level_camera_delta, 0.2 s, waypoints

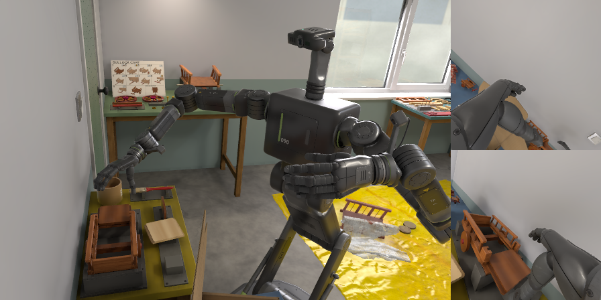R -330 661 1084, -9 84 -53, -57 -48 -67, 96, tips 15 -24 116, 21 117 117, 4 118 119, -12 118 115, -28 114 95. L 175 318 666, -84 19 50, 52 8 85, 96, tips 15 12 123, 21 -106 124, 4 -106 125, -13 -107 122, -28 -104 102. Base. Camera 789, 3 41 91, 100 -6 0

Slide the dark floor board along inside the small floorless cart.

R495496496494483510500t500500500i500500500m500500500r499499501l500501499 L500500500 B500500500
